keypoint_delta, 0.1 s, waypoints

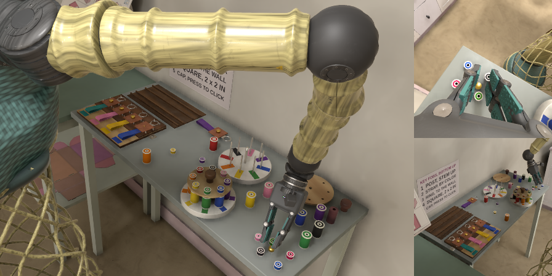R 236 849 780, -28 86 -42, -84 0 54, 22. Base. Camera 905, 4 57 82, 100 -7 0

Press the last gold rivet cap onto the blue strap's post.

R502507500 B500500500
